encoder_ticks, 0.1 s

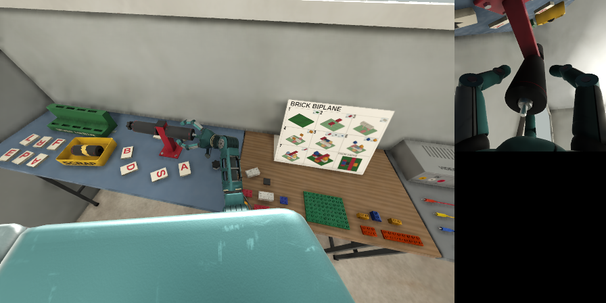R joints -92 31 84 35 -66 -85, -128 590 147, -92 39 -1, -26 -59 76, 75, tips 0 -47 153, 40 23 152, -39 23 152. Torso joints 565. Base. Head 86 52. Camera 35 75 653, 4 61 -79, 100 -7 0
1005,2403,3002,2444,1302,1080,75,0,-47,153,40,23,152,-39,23,152,565,0,0,2048,3026,2639

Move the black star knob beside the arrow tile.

1024,2395,3017,2457,1287,1068,76,0,-47,153,40,23,152,-39,23,152,565,0,0,2048,3026,2639
